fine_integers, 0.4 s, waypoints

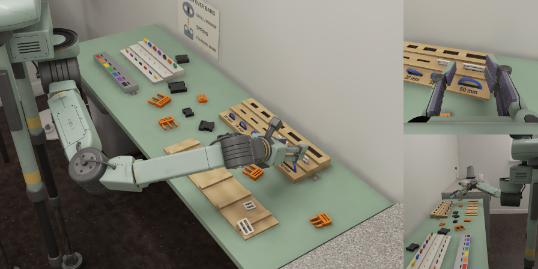R 802 -358 92, 79 44 -43, 49 -87 0, 54. Base. Camera 306 -1285 901, 21 77 -60, 97 -26 0
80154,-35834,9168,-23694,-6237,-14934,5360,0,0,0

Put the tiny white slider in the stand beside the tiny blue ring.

75019,-39000,10675,-23784,-11409,-9777,3819,-24,-11,1
